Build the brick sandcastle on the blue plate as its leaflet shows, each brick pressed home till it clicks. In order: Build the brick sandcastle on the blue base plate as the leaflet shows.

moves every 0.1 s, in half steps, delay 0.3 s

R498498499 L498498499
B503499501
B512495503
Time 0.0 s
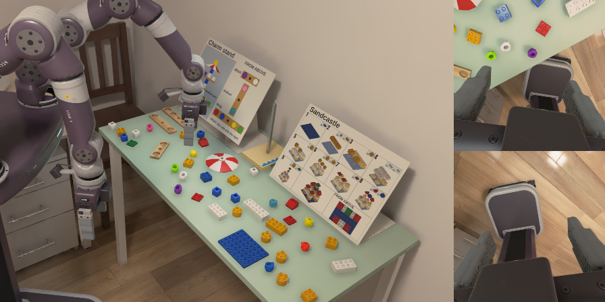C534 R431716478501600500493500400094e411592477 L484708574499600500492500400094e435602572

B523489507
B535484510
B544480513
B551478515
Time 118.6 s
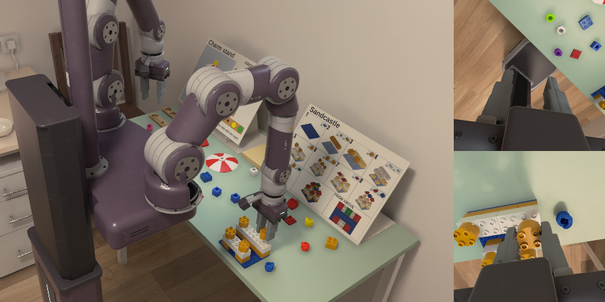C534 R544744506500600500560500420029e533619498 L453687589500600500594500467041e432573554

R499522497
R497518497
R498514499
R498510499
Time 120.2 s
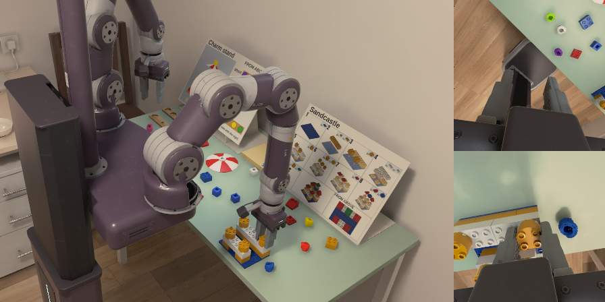C534 R544751506500600500560500420030e536625499 L453687589500600500594500467041e432573554

R498500499
R498500499500500500512e494502495 Le502500501
Le500502496
hold
hold
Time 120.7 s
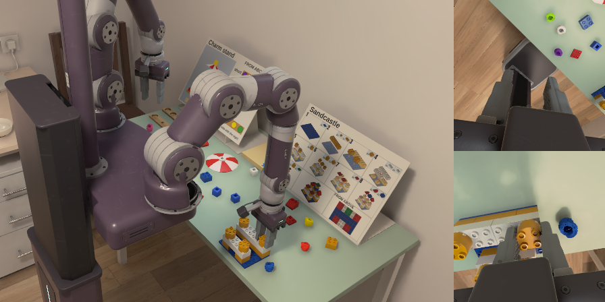C534 R544751506500600500560500420030e535625499 L453687589500600500594500467041e432574554

hold
R499498497
hold
hold
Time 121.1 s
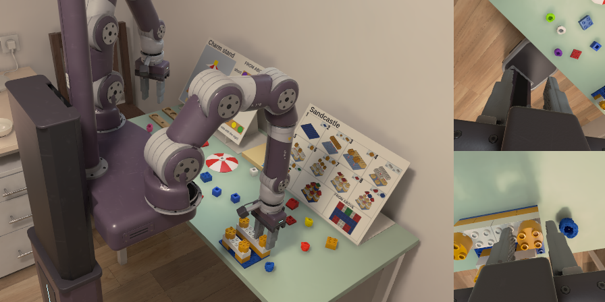C534 R544751506500600500560500420042e534626499 L453687589500600500594500467041e432574553

hold
R498464499500504500500
R503434499500510500500
R529432504500524500500
R560452514500538500500
R587482522500546500500
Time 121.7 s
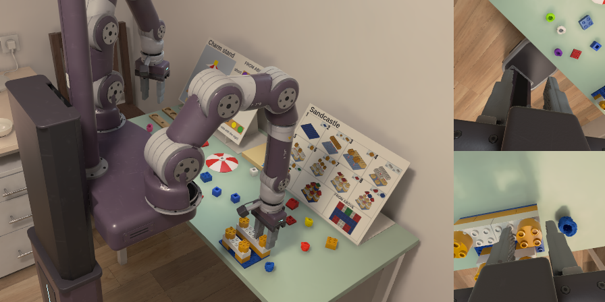C534 R544748506500600500559500419042e534623498 L453687589500600500594500467041e432574553

R603506525500548500500
R609518526500546500500
R609518526498546499500
R607518525499546497500
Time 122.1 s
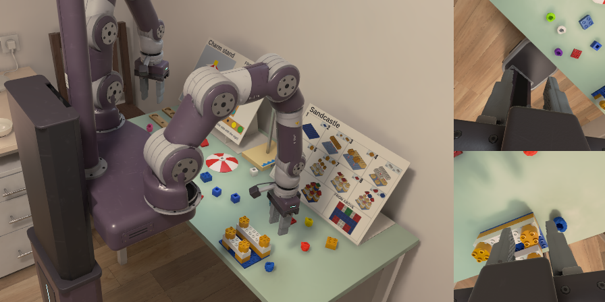C534 R555738509500600500537500407042e534616495 L453687589500600500594500467041e432574553

R605518526502546496500
R601520524502544496500
R591524522499542497500
R561536515499534497500
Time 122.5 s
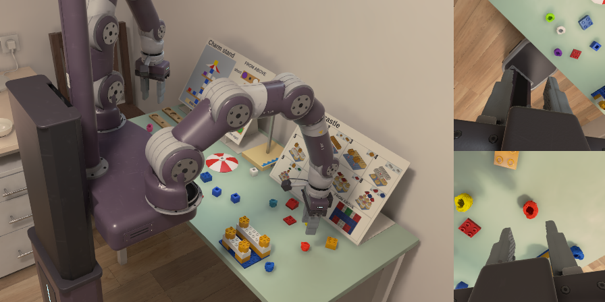C534 R576741514499600499507499400042e544629496 L453687589500600500594500467041e432574553

R532544508502526496500
R512530503502516496500
hold
hold
